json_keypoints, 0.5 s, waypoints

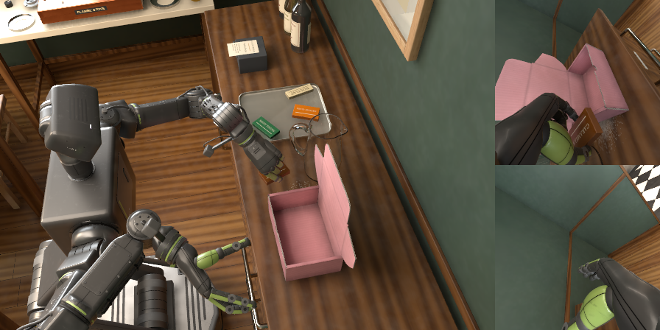R 388 -368 395, 100 -3 -9, -6 -94 -33, 96, tips 15 -12 123, 21 106 124, 4 106 125, -13 107 122, -28 104 102. L 510 44 144, 43 18 -88, -38 93 0, 28, tips 15 -16 124, 15 -73 125, 6 -45 63, -10 -43 56, -22 -42 51. Base. Camera 384 -753 1243, 4 60 -80, 99 -14 -6
{"right": {"points": [268.3, -364.5, 405.9, 391.0, -313.1, 414.4, 384.6, -422.3, 375.7], "thumb": [14.9, -12.0, 123.1], "index": [21.1, 105.6, 124.2], "middle": [3.9, 106.3, 125.3], "ring": [-12.5, 106.7, 121.6], "little": [-28.2, 104.4, 102.2]}, "left": {"points": [457.7, 22.0, 250.3, 500.5, 66.1, 144.4, 518.8, 21.4, 144.2], "thumb": [14.7, -15.9, 124.2], "index": [15.1, -73.4, 125.3], "middle": [6.2, -44.8, 62.8], "ring": [-9.9, -43.0, 55.7], "little": [-21.9, -41.8, 50.6]}, "base": [0.0, 0.0, 0.000]}

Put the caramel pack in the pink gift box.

{"right": {"points": [268.4, -364.9, 405.6, 391.0, -313.4, 414.2, 384.8, -422.6, 375.6]}, "left": {"points": [506.4, -66.9, 238.2, 562.3, -48.3, 132.3, 563.7, -81.8, 132.5], "thumb": [15.5, -27.6, 122.4], "index": [16.3, -62.2, 123.0], "middle": [6.2, -44.8, 62.7], "ring": [-10.0, -43.2, 55.6], "little": [-21.2, -41.0, 51.2]}, "base": [0.0, 0.2, 0.000]}
